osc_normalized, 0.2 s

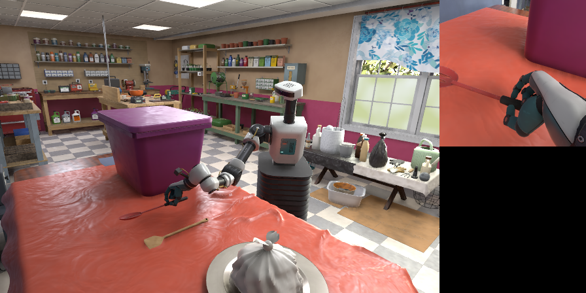R 589 -587 61, 33 -33 -88, -71 -71 0, 6, tips 18 31 107, 20 61 109, 6 45 63, -10 43 56, -22 42 51. Camera 1655 -242 661, -95 -10 -28, -11 99 1

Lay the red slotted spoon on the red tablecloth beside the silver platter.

[0.076, 0.174, 0.059, -0.014, -0.007, 0.013, 1.00, 0.000, 0.000, 0.000, 0.000, 0.000, 0.000, 0.000, 0.000, 0.000, 0.000, 0.000, 0.000, 0.000, 0.000, 0.000]
